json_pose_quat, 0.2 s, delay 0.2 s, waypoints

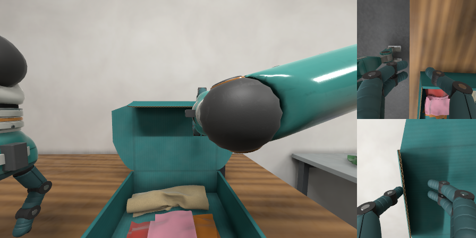R 555 -61 1095, 100 -1 -1, -1 1 -100, 45, tips 0 -33 144, 12 29 146, -12 29 146. L 342 236 930, -1 0 -100, 100 0 -1, 33, tips 0 26 145, 12 -24 147, -12 -24 146. Base. Head 0 4. Camera 200 0 1103, 100 0 -7, 0 -100 0
{"right": {"position": [0.555, -0.061, 1.095], "rotation": [0.496, -0.498, 0.508, -0.498], "gripper": 0.045, "thumb": [0.000, -0.033, 0.144], "index": [0.012, 0.029, 0.146], "middle": [-0.012, 0.029, 0.146]}, "left": {"position": [0.342, 0.236, 0.930], "rotation": [0.004, -0.707, -0.707, 0.001], "gripper": 0.033, "thumb": [0.000, 0.026, 0.145], "index": [0.012, -0.024, 0.147], "middle": [-0.012, -0.024, 0.146]}, "base": [0.000, 0.000, 0.000], "head": [0.000, 0.071]}

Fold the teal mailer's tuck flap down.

{"right": {"position": [0.551, -0.061, 1.098], "rotation": [0.496, -0.500, 0.508, -0.497], "gripper": 0.060, "thumb": [0.000, -0.043, 0.143], "index": [0.012, 0.034, 0.146], "middle": [-0.012, 0.034, 0.146]}, "left": {"gripper": 0.032, "index": [0.012, -0.025, 0.147]}}
